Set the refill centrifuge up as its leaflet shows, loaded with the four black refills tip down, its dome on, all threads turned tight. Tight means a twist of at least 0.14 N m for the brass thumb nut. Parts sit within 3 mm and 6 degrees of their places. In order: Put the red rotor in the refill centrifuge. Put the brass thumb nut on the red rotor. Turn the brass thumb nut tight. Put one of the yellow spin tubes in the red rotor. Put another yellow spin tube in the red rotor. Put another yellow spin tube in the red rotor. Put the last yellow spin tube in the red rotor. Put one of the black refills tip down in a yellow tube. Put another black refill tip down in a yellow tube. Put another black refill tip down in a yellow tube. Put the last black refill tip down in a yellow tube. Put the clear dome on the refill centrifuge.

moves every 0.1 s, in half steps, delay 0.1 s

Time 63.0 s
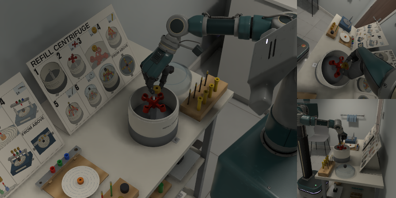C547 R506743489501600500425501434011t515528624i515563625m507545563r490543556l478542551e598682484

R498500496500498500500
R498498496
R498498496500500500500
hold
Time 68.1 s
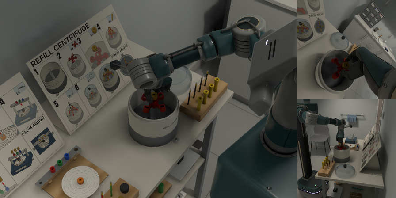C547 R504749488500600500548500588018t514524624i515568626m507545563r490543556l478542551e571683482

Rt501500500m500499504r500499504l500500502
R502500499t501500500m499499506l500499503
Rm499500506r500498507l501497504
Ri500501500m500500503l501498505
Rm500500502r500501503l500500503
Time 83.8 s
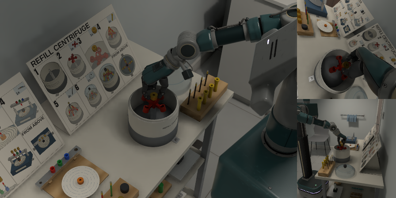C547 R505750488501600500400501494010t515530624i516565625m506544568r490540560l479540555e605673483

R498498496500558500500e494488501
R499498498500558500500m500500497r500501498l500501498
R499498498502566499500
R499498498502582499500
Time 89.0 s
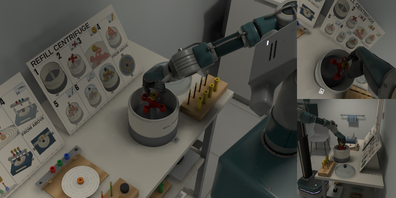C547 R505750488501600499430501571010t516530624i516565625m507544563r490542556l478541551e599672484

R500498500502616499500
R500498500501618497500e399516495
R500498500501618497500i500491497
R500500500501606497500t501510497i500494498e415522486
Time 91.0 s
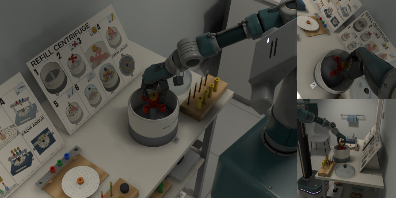C547 R505750488501600500401501516018t515524625i516569626m507543572r490540561l478538556e602665483

R500500496500446500500t500506500i500494500e512560501
R500498496500444500500t500503499i500497499l500500501
R500500496500438500500t500507498i501491498m500500499r500500499l500500499
R500500496500420500500t500511496i502487496m501500497r500500497l500500497e474570501
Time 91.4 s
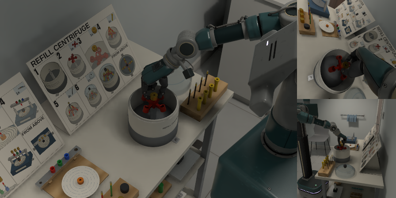C547 R505750488501600501402501479011t516529625i515566626m506543574r490540566l479539559e603673484

R500500496498418501500t500512496i502485495l501500497
R502500495498478501500t500513496m500500497r500500497l501501497
R500498496502550499500i502486496m500500497r500500497e530480498
R503498497502580499500m500500497l500500498e539452498
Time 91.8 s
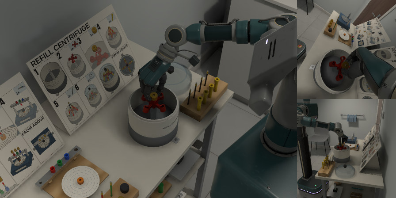C547 R505750488500600500419500442010t515529624i515564625m507543571r490540563l479540556e599683484

R501498497501572502500t503514497m500500497r500500497l500500498
R500498500500562500500
R499498498502560499500t504513497m500500497r500501497l500501498e497440499
R501498497502558499500
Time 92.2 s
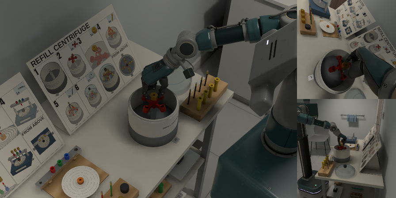C547 R505750488500600500401500488009t514530624i515565625m507544567r490540559l479540553e605675483

R500498496500556500500m500500497l500501498e491464500
R500498496500556500500t502513496m500501498r500501499
R500498496500558500500
R500498496500570500500
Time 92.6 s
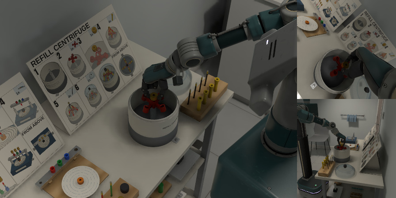C547 R505750488501600500404501527010t515530624i515565625m507544564r490541557l478541551e603667483

R499498498502586499500m500501499r499501499e472524506
R499498498502600499500
R499498498502610499500e422518507
R499498498502616499500
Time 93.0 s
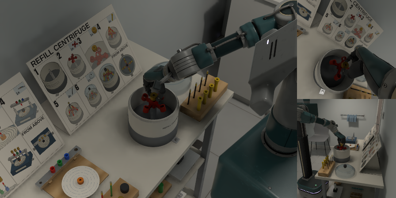C547 R505750488500600500434501575010t515529624i515564625m507545563r490542556l478541551e598672484

R500498500502616499500e399514500
R500498500502616499500
R502500499501618497500
R501500497501598497500t502509498i501494498e426522487
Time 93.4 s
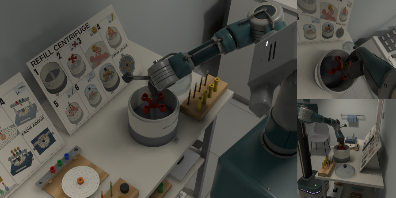C547 R505750488499600500507500600011t514528624i516563625m507545563r490542556l478541551e580676484

R501498497499554498500t501501500i500499500
R500498500499496498500t501499500i500501500
R500498500499438498500t501499500i500502500
R499498498500402500500t501499500i500503500e571478512
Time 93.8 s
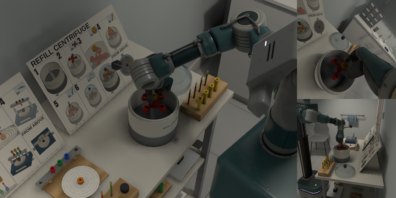C547 R505750488500600500545500589014t514526625i516564625m507545563r490542556l478541551e571678482

R500498496498388501500t500499500i500503500
R500498496498384501500t500498499i500503500e597478506
R500500496500384500500
R499498494500384500500t500499500i500502500m500499503r500499502l500499501
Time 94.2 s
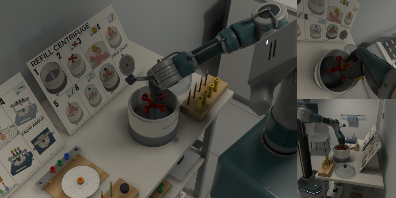C547 R505750488500600500475500597017t515524625i516567625m507545563r490542556l478541551e587674484

R499500494498386501500m500498507r500499504l500499503
R500498496498396501500t500501500m500498507l501497504e549464491
R499498498499418503500m500500507r500499506l501499505
R497496499499438503500i499501500e503462497
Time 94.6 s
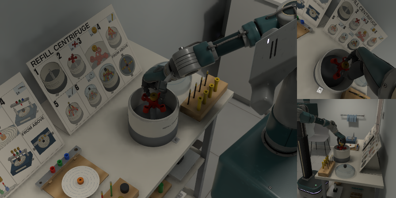C547 R505750488502600500414502551018t515523624i516569625m507543569r490541560l478540554e602670484

R499496498499446503500m500500502r500500504l500500503
R500496500499448503500m499500502r500500502e502490499
R499500498499448503500r500500502l500500502e507526501
R499500498500448500500e510550502
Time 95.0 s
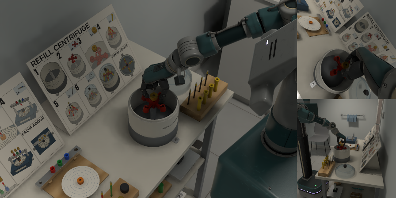C547 R505750488501600500401501513018t515524624i515570625m507543573r490540565l478539558e602664483

R500500496500446500500e508564503
R500498496500444500500e504566498
R500498496499458503500
hold
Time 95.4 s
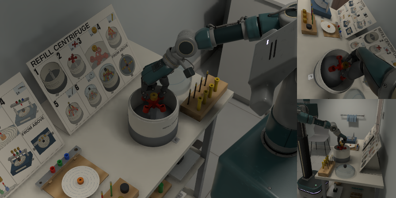C547 R505750488501600500403501476018t515524624i515570625m506543574r490540566l478539559e604675483

R500498496500496500500
hold
hold
R497500497t500503500i500496500
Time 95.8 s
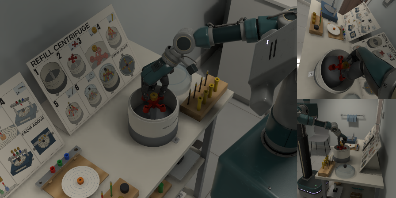C547 R505750488500600500405500467018t515524624i515570625m506543574r490540566l478539559e603677483

R495500498500502500500t500504500i500495500
R497500497500504500500i500495500
Rt500504500i500495500
R500498496502502499500t500499500i500495500
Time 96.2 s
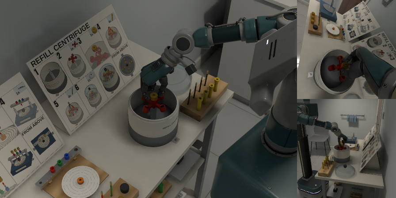C547 R505750488500600500405500469013t515526624i515566625m506543574r490540566l478539559e603677484

R500500496502504499500t500499500i500499500
R498500496500514500500t501512497i502488496m500500499r500500499l501500499
R501500497500526500500t503525492i504478491m500500497r500500497l501500497
R501500497500538500500t504533487i506470486
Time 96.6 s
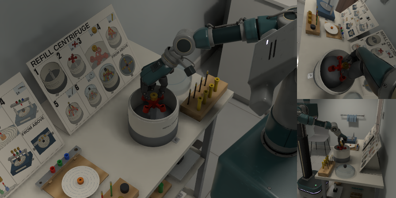C547 R504750488500600500403500475011t515527624i516563625m506543573r490540565l479539559e603677484

R501500497502546499500i505472487m500500497r500500497l501500497
R501500497502550499500i505472487m500500497r500500497l501501498
R501500497500552500500t506529489i505475489m500500497l501501498
R501500497500552500500t505521493i503481493m500500497r500500497l500500498
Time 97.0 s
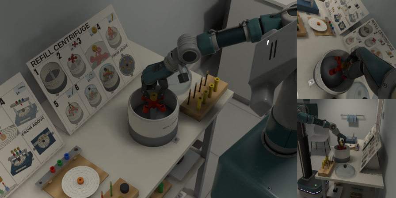C547 R505750488500600500400500507009t513529624i516562625m506544569r490540561l479540555e605673483

R499498498500552500500t505514496i502488496m500500497l500500498
R498498496500552500500m500500497r500501497l500500498
R498498496500552500500m500500497l500501498
R498498496502552499500t503516496i502485496m500500497r500501498
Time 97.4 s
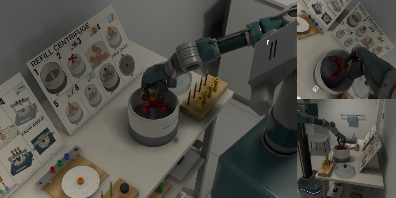C547 R505750488500600500409500542010t514528624i516563625m506544566r490540558l479540553e605674483

R498498496502552499500t504519494i503482494m500501498r500501498l500501499e477510504
R498498496500552500500t504523493i503479493r500501499l500501499
R498498496500552500500t505526491i504476490m500501499r500501499
R498500496500552500500t505529489i504474489r499502499
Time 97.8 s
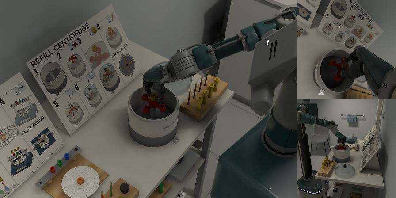C547 R505750488500600500430500571011t514528624i515562625m506545563r490542556l478541551e601676484

R498500496502552499500t506532487i505472487e458506504
R498498496500552500500
R497498497499552498500t509531487i501472486
R498500496499552498500i503472487
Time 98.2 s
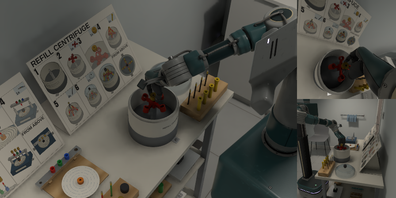C547 R505750488499600500460499592010t512529624i517562625m506545562r489543556l478542551e594678484

R498498496501552497500e452508500
R498498496499552498500
R499500498499552498500
R499500498500552500500e456510496
